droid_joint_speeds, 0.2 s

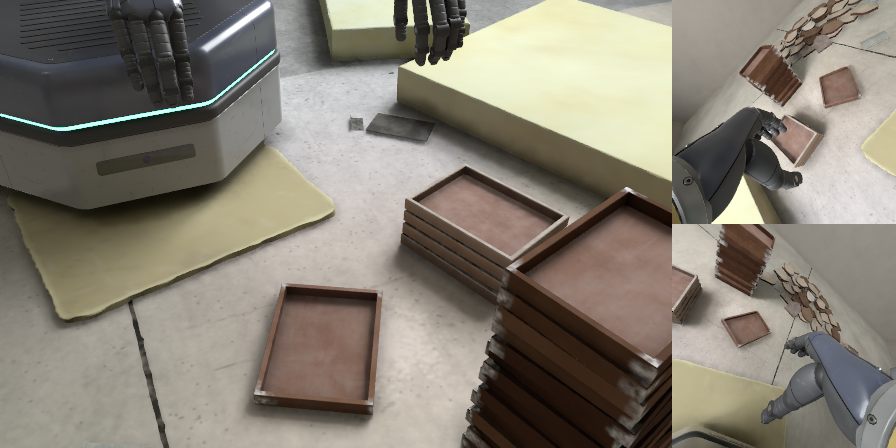R joints -40 8 -17 104 -28 -90 52, 359 46 276, 0 0 -100, 100 0 0, 96, tips 15 -12 123, 21 106 124, 4 106 125, -13 107 122, -28 104 102. L joints 39 -5 10 112 32 -83 -51, 351 364 258, 4 -2 -100, -100 8 -4, 70, tips 15 -5 125, 21 -89 126, 4 -91 125, -12 -91 122, -28 -93 108. Torso joints 32. Camera 1080 -27 608, -73 28 -63, 36 93 -1

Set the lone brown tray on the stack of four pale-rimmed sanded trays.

[0.00, 0.00, 0.00, 0.00, 0.00, 0.00, 0.00, 0.00, 0.000, 0.000, 0.000, 0.000, 0.000, 0.000, 0.000, 0.000, 0.000, 0.000, 0.000, 0.000, 0.000, 0.000, 0.000, -0.29, -0.08, -0.32, -0.35, 0.07, 0.59, -0.04, 0.49, 0.000, -0.044, 0.002, 0.000, 0.029, 0.002, 0.000, 0.036, 0.000, 0.000, 0.036, 0.000, -0.001, 0.043, -0.004, 0.000]
